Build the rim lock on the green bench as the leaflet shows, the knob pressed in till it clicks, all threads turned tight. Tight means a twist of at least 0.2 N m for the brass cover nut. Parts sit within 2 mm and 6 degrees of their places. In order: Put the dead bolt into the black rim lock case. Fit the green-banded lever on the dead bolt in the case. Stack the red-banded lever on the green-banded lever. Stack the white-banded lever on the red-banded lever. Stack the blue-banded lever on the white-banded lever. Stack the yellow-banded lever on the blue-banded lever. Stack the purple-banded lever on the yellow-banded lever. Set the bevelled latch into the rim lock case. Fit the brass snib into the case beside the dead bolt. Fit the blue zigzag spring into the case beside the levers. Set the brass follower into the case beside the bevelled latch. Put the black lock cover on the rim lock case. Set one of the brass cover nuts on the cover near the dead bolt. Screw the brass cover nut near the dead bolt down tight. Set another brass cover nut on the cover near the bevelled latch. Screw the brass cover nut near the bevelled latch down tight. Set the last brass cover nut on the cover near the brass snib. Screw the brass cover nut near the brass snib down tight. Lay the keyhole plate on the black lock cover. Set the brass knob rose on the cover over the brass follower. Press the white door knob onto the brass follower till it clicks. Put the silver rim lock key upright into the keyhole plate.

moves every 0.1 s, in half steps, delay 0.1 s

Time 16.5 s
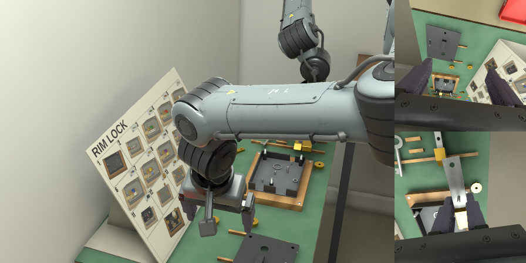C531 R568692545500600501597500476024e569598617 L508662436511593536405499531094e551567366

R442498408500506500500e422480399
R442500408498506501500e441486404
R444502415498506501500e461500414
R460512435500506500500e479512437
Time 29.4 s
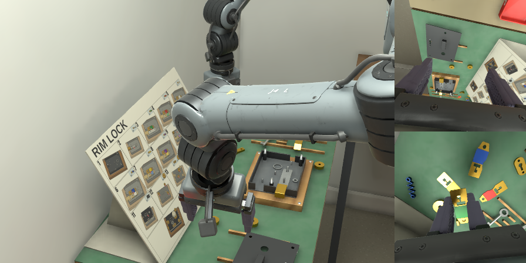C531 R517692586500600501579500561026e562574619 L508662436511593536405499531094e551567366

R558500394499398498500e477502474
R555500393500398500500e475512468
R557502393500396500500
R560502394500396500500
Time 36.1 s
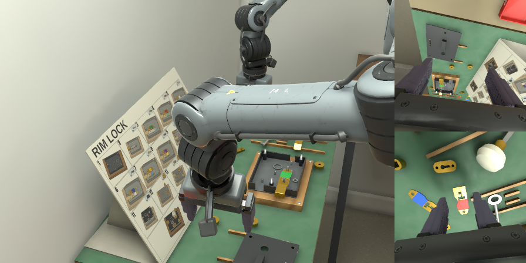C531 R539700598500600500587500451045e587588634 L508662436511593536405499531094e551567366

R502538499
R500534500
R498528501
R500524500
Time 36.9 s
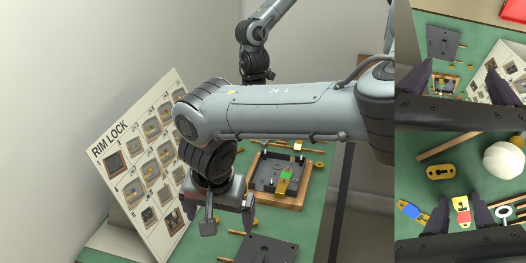C531 R539711598500600500587499451034e586594631 L508662436511593536405499531094e551567366

hold
hold
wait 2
R500476500
R500450500500498500500
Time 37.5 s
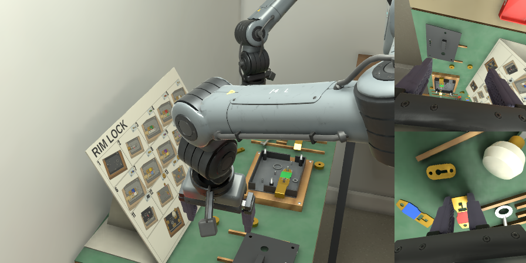C531 R539710598501600500587499451026e585594631 L508662436511593536405499531094e551567366

R497428499
R501422491500490500500e508456518
R505438465498456501500e492464507
R508464436500422500500e472480492
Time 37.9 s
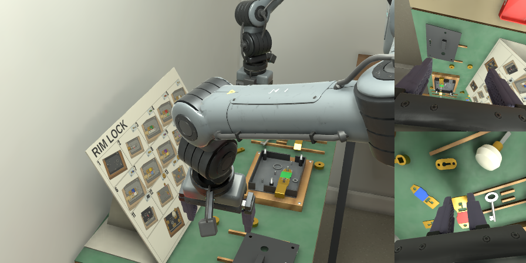C531 R539694596500600500591500459026e588586635 L508662436511592536405499531094e551567366

R513486420500406500500e460494480
R512496414500400500500e453502471
R512500416500398500500e449502468
R512500416499400498500e443500462
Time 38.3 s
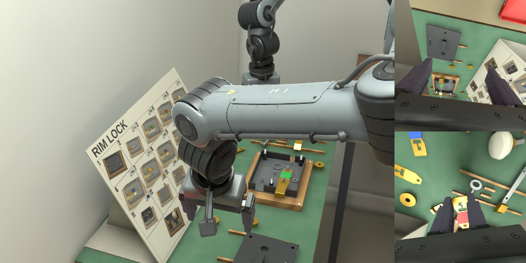C531 R541691578500600500595500531026e580584631 L508662436511593536405499531094e551567366

R512500416499400498500e441500456
R514500415498398501500e444500451
R512500416498398501500e442496446
R512500416500398500500
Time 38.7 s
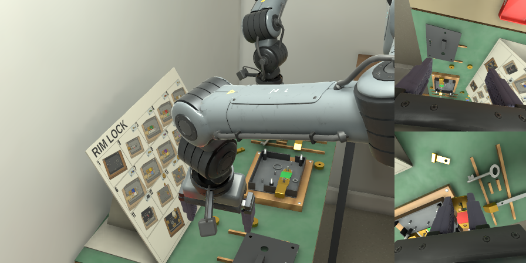C531 R545691560500600500545500589026e567584621 L508662436511593536405499531094e551567366

R513500413500398500500
R513500413498398501500
R512500416498398501500
R513500418500398500500
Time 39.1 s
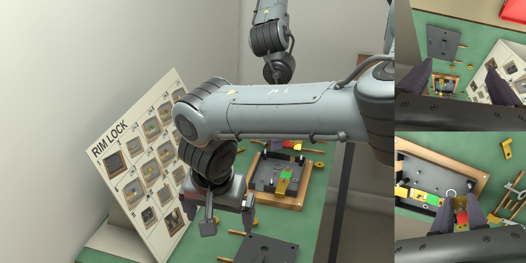C531 R547692540500600499468500595026e554584606 L508662436511593536405499531094e551567366

R513500418500400500500e455490408
R512500420500406500500e460484410
R507512439500426500500
R505524458500450500500
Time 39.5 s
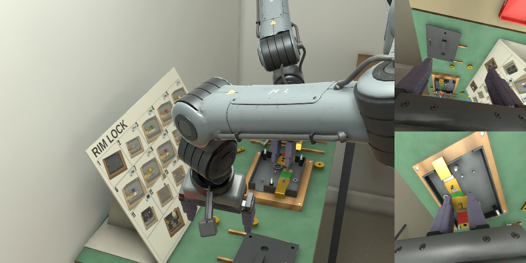C531 R550692523500600500412500548026e544582587 L508662436511593536405499531094e551567366

R504532482498474501500
R501530496
R501518502
hold
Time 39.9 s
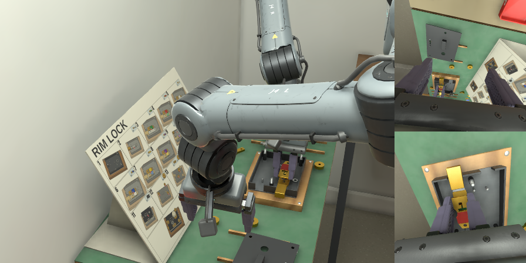C531 R551699519500600499405500533026e543585579 L508662436511593536405499531094e551567366

R500500500
hold
R500500500
R500504500
R500506500
R500506500
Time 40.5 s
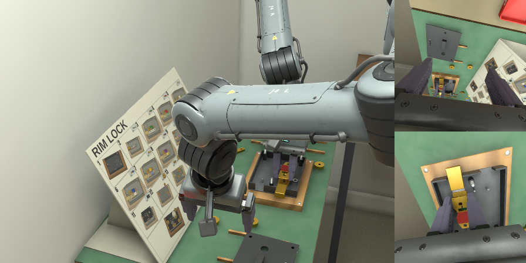C531 R551699519500600499406500533026e543586580 L508662436511593536405499531094e551567366

R500506500
hold
R500504500
R500506500
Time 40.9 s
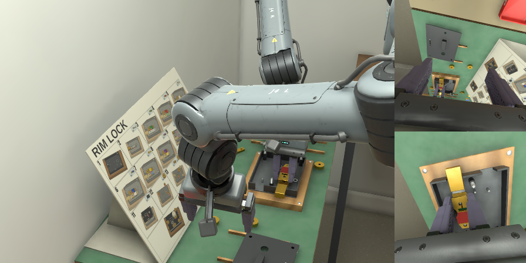C531 R551700519500600499406500533026e543587579 L508662436511593536405499531094e551567366

R500508500
R500508500501498502500
R500508500
R500508500500500500500
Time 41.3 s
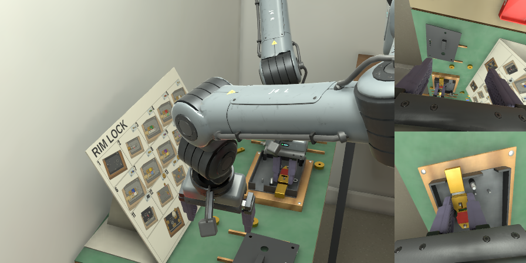C531 R551702519499600499405500532026e544588579 L508662436511593536405499531094e551567366

R500508500
hold
hold
R500500500500500500510
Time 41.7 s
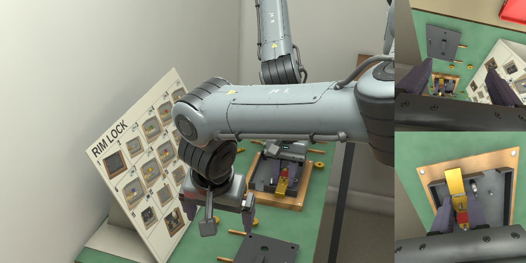C531 R551703519499600499405500532026e544589579 L508662436511593536405499531094e551567366

R500500500500500500505
hold
hold
R496496501
R498476501
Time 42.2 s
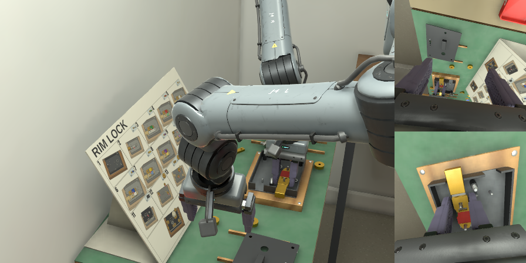C531 R551703519499600499405500532031e544589579 L508662436511593536405499531094e551567366

R501454504500504500500
R511448528500516500500
R520454554498530501514
R530474583496546499500
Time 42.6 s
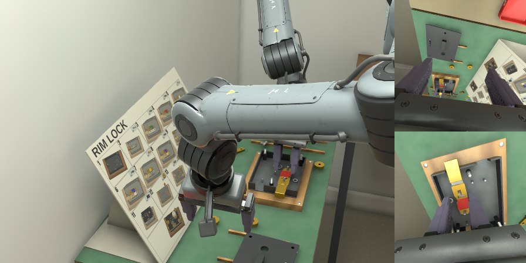C531 R552694523499600499409500541031e544584583 L508662436511593536405499531094e551567366

R537492599495558497500
R542500606495562497500
R542500608495564497500e583492618
R540500609495564497500e596486611
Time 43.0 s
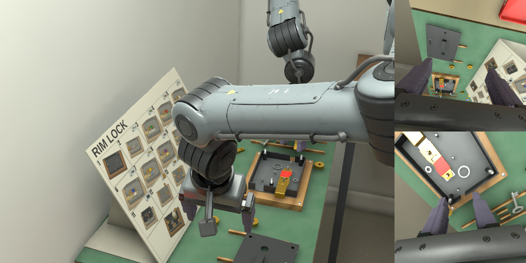C531 R560692545499600495435503576045e555582608 L508662436511592536405499531094e551567366

R540500607497562497500e606484604
R542500606496562495500e620482595
R539500605494562496500e638482587
R538502603494560496500e662496577
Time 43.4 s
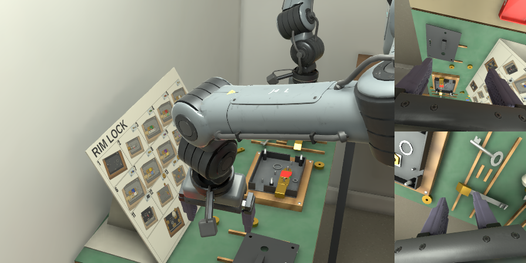C531 R569691569499600493479507597045e578578632 L508662436511592536405499531094e551567366

R538502603494560496500e674506554
R540500607496560495500e665498534
R540500609496560493500e636482516
R540500609496562493500
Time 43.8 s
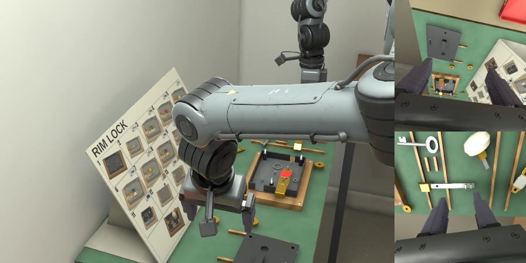C531 R578691592498599489525511596045e615577644 L508662436511592536405499531094e551567366

R537500606496562493500
R536510596496556493500
R530520583496548495500
R516528549497530497500
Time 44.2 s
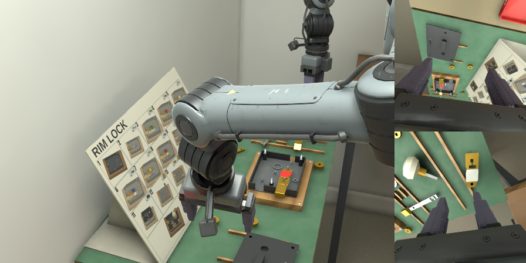C531 R586693615498599486565512575045e636572644 L508662436511592536405499531094e551567366

R506534517499510498500
R500524500
hold
hold
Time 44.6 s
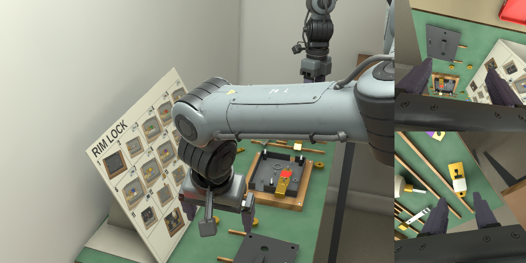C531 R588698619498599485572512568045e636573644 L508662436511593536405499531094e551567366

hold
R497516499500498500496
R499532496
R499536496500498500500
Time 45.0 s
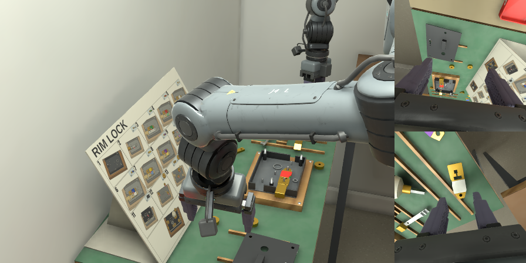C531 R587701619498599485571512569045e635574644 L508662436511593536405499531094e551567366

R501534496
R499530496
R499522496
R499512498
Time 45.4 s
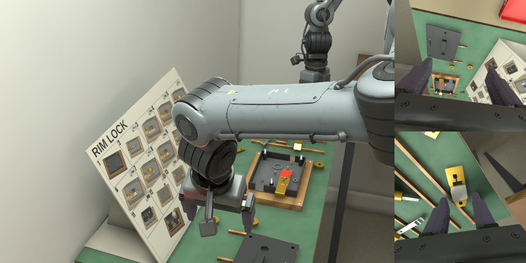C531 R587708618498599485571512570041e630578645 L508662436511593536405499531094e551567366

hold
hold
R500500500500500500475
hold
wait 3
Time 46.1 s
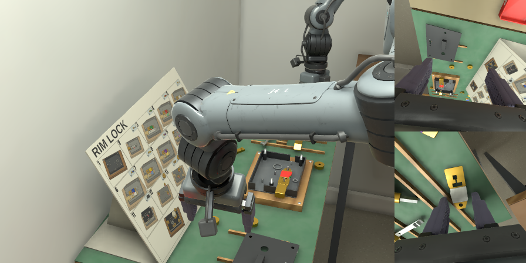C531 R587709618498599485571512569040e629578645 L508662436511593536405499531094e551567366

hold
hold
hold
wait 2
R500474500
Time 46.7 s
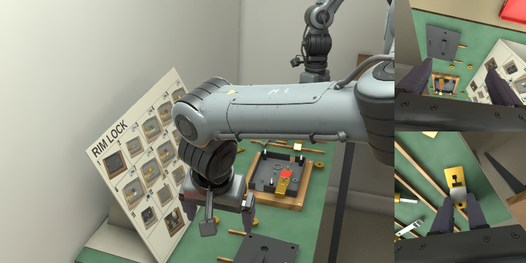C531 R587709618498599485571512569026e629578645 L508662436511593536405499531094e551567366

R499448498500498500500
R497430491501494502500
R490422476501484502500
R479440444503462503500
